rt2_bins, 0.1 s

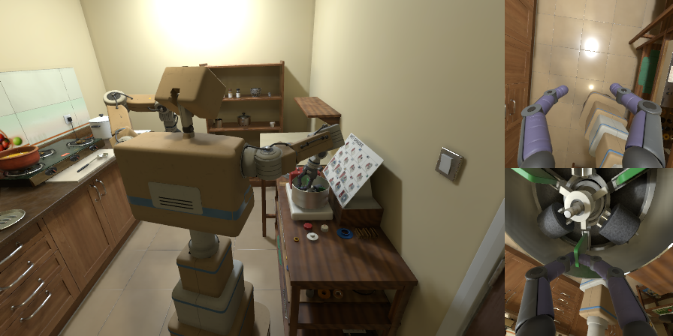R 446 -367 166, -1 27 -96, -70 -68 -19, 0, tips 0 -25 145, 0 -9 141. L 402 337 352, 31 15 -94, 43 -90 0, 65, tips 0 41 146, 0 -41 146. Base. Camera -668 -443 822, 86 27 -43, 29 -96 -4

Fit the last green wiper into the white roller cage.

0 128 128 126 128 128 128 255 128 128 128 128 128 128 128 128 128 128 128 128 123 128 128 128 128 128 128 128 128 128
